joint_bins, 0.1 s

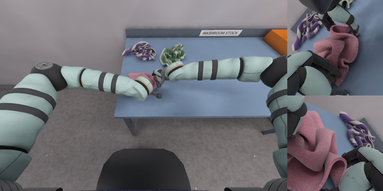R joints 92 53 -93 104 56 -51 84, 574 -79 815, 8 4 -100, 90 43 9, 37, tips 12 14 105, 17 64 106, 3 64 105. L joints 88 34 -83 112 73 -106 135, 484 -1 816, 0 0 -100, -100 -1 0, 24, tips 13 -21 104, 18 -58 106, 3 -57 105. Torso joints 175. Base. Head 0 46. Camera 182 -1 1275, 52 0 -85, 0 -100 0

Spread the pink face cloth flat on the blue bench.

128 128 128 128 128 128 128 117 128 128 128 128 128 128 128 128 128 128 128 128 128 128 128 128 79 128 128 128 128 128 128 128 127 128 128 128 128 128 128 128
